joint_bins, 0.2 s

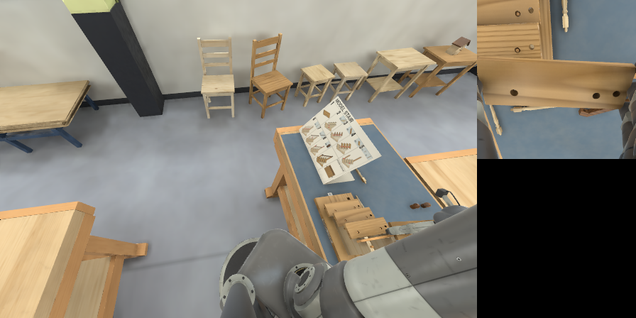R joints 5 22 -30 114 2 55 -11, 479 -246 235, 3 1 -100, 66 -75 1, 152, tips 0 -99 172, 30 96 175, 0 96 175, -30 96 175. Torso joints 872. Base. Camera -5 200 867, 42 33 -84, 62 -78 0

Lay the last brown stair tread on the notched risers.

114 104 125 157 115 117 140 255 128 128 128 128 128 128 128 128 128 128 128 128 128 128 128 128
